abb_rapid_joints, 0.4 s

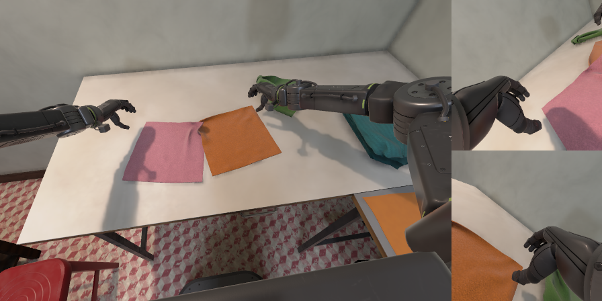R joints 83 39 -117 69 17 -2 94, 691 -204 883, 28 29 -92, 90 24 35, 49, tips 12 8 105, 17 70 105, 3 70 105, -11 70 102, -23 72 92. L joints 91 40 -133 67 49 11 67, 675 242 882, 24 -30 -92, -88 32 -34, 49, tips 13 -8 105, 18 -70 106, 3 -70 105, -11 -70 102, -23 -72 92. Torso joints 739. Base. Head -9 54. Camera 127 -11 1399, 57 -9 -81, -15 -99 0
T_ROB_R: MoveAbsJ [83.3,39.3,-117.0,68.6,16.9,-2.3,94.3], vmax, fine, tool0;
T_ROB_R: g_MoveTo 48.9;
T_ROB_R: Set_thumb [12.4,8.2,104.6];
T_ROB_R: Set_index [17.4,69.5,105.4];
T_ROB_R: Set_middle [2.9,70.0,105.5];
T_ROB_R: Set_ring [-10.5,70.4,102.5];
T_ROB_R: Set_little [-23.2,71.8,91.8];
T_ROB_L: MoveAbsJ [91.0,40.3,-132.9,67.5,49.3,10.8,67.2], vmax, fine, tool0;
T_ROB_L: g_MoveTo 49.1;
T_ROB_L: Set_thumb [12.8,-8.3,104.5];
T_ROB_L: Set_index [17.8,-70.2,105.6];
T_ROB_L: Set_middle [3.4,-70.0,105.3];
T_ROB_L: Set_ring [-10.7,-70.4,101.8];
T_ROB_L: Set_little [-22.9,-72.2,92.0];
Set_torso [739.3];
Set_base [0.0,0.0,0.0];
Set_head [-8.6,54.3];

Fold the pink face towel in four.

T_ROB_R: MoveAbsJ [83.3,39.3,-116.9,68.9,16.9,-2.5,94.2], vmax, fine, tool0;
T_ROB_R: Set_thumb [12.4,8.3,104.7];
T_ROB_R: Set_index [17.3,70.0,105.8];
T_ROB_R: Set_middle [3.3,70.2,105.7];
T_ROB_R: Set_ring [-10.3,69.6,102.6];
T_ROB_L: MoveAbsJ [90.9,40.3,-132.5,67.7,49.4,10.4,67.0], vmax, fine, tool0;
T_ROB_L: Set_thumb [13.1,-7.8,104.6];
T_ROB_L: Set_index [17.5,-70.3,105.3];
T_ROB_L: Set_middle [3.3,-70.2,105.2];
T_ROB_L: Set_ring [-10.7,-70.5,101.7];
T_ROB_L: Set_little [-23.2,-71.5,92.0];
Set_base [0.1,0.0,0.0];
